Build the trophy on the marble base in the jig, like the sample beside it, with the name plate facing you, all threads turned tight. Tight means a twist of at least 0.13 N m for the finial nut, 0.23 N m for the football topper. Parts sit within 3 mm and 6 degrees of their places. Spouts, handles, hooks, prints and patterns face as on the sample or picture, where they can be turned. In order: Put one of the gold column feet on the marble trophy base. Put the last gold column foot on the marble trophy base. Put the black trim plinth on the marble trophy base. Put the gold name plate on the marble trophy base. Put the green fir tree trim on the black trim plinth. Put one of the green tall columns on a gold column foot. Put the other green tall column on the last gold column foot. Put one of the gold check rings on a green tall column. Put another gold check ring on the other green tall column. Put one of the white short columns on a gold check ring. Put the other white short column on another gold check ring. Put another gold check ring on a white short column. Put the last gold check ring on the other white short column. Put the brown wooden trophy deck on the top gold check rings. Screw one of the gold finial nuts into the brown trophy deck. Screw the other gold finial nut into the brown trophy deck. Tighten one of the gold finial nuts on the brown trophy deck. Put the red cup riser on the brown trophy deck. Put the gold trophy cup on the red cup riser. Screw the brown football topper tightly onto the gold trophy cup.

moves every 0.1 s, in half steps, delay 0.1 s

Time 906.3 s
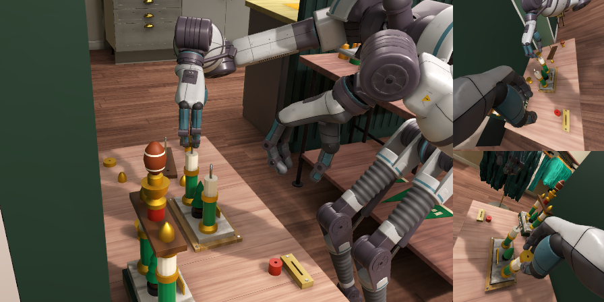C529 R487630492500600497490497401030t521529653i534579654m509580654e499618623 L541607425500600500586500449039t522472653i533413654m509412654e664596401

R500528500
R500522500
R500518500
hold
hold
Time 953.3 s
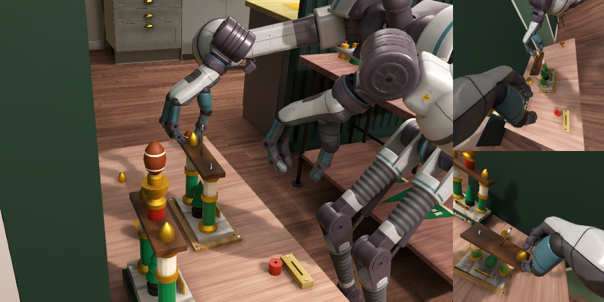C529 R484629495500600500409500459027t520534653i534580654m509581654e496609615 L541607425500600500586500449039t522472653i533413654m509412654e664596401

R513500468t504503500
R520500475
R536500484t504507499
R533502499
R511500515t500501500
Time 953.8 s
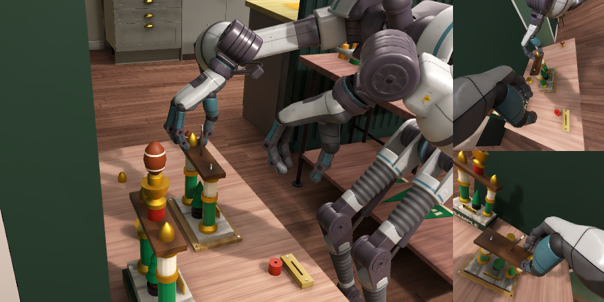C529 R489629488500600500409500459026t522535653i534581654m509581654e497610608 L541607425500600500586500449039t522472653i533413654m509412654e664596401

R493498527t499499501
R490500532e498494530
R491500530t499499500m500496499
R488500528m500495499
R486500527
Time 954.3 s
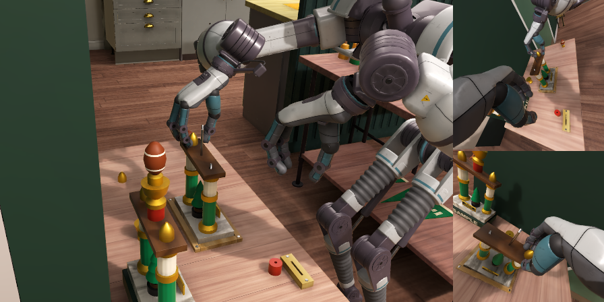C529 R489629494499600500409499459027t522535654i534582654m509583655e496610614 L541607425500600500586500449039t522472653i533413654m509412654e664596401

R488502528i499497500m500499500
R485502511i499496500m500501500
R477500484i499495500
R482500466
R498500464i500500499
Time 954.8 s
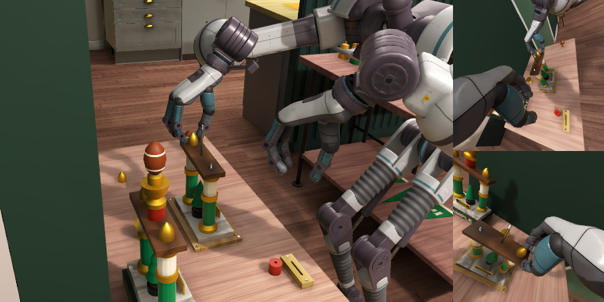C529 R485629497500600500409500459026t521535653i533581655m509581654e496610617 L541607425500600500586500449039t522472653i533413654m509412654e664596401

R510500468i500501500
R513500468t504503500e499494470
R521500473t505506499
R536500484
R533502499
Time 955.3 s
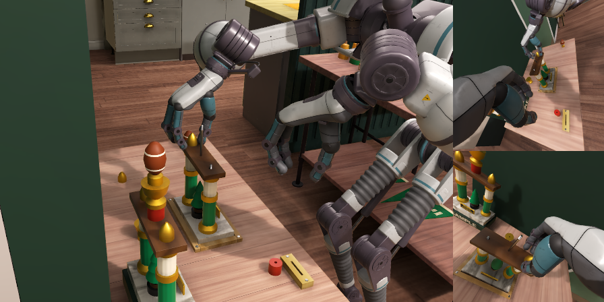C529 R487629489500600500409500459028t521533653i533581655m509581654e496609609 L541607425500600500586500449039t522472653i533413654m509412654e664596401

R510500514t499500500
R493500527
R490500532
R491500530
R488500528m500495499
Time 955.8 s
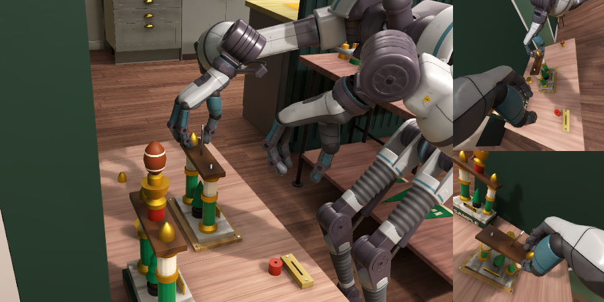C529 R489629492499600500409499459027t522535653i533581655m509584655e497611612 L541607425500600500586500449039t522472653i533413654m509412654e664596401

R486500527
R488500528i500497499m500499500e498494530
R485500511m500501500
R476500486i500495498
R482500466i500498499
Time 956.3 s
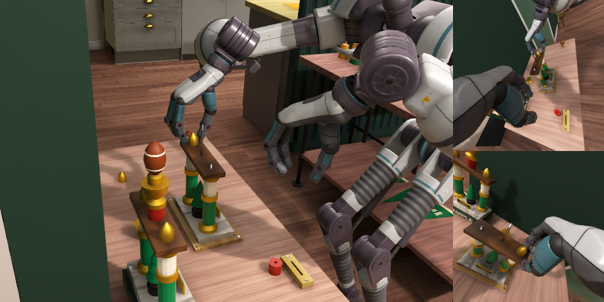C529 R486629498500600500409500459026t521535653i534582655m509580654e496610618 L541607425500600500586500449039t522472653i533413654m509412654e664596401

R499500463
R510500468i500501501
R513500468t504503500i500501501
R520500475t505505500
R536502484t504507499e501498481
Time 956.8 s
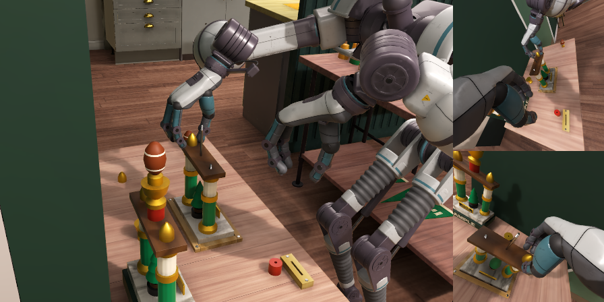C529 R486629490500600500409500459031t520530654i534581655m509581654e496610611 L541607425500600500586500449039t522472653i533413654m509412654e664596401

R532502500t501504500
R511500515t499501500
R494500525t499499500
R491500530
R494500525t499499500m499496499
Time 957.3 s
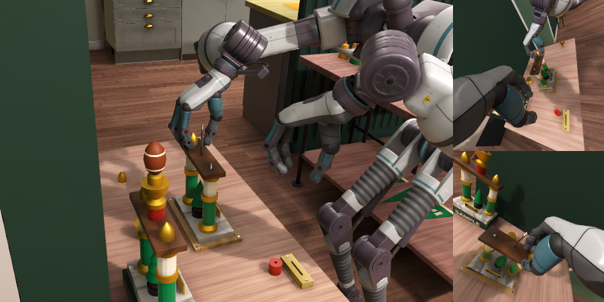C529 R490629490499600500409499459027t522536653i534581655m510584655e496610610 L541607424500600500586500449039t522472653i533413654m509412654e665596401

Rm499495499
hold
Rm500496499
Rm500495498
R498500506
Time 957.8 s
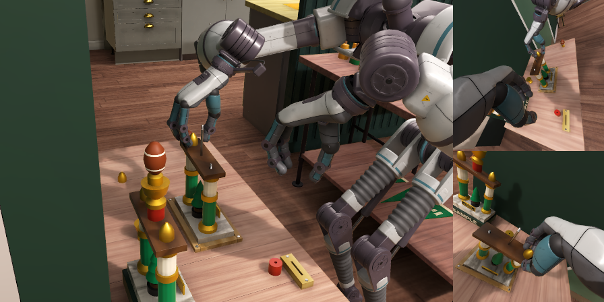C529 R489629494500600500409499459027t521535653i534582655m509583655e497610614 L541607425500600500586500449039t522472653i533413654m509412654e664596401

R491500516i499499499
R487500525
R488500528i499497499m500499500
R484500513m500502501
R477500484i499495499m500503501
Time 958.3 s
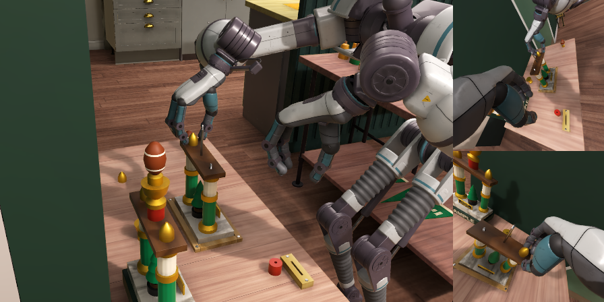C529 R487629497500600500409500459026t521535653i534584655m509578653e497611618 L541607424500600500586500449039t522472653i533413654m509412654e665596401

R484500467e496490471
R502500465i501500500
R515500479t502501500i501501501
R517500493
R512500501t504503499
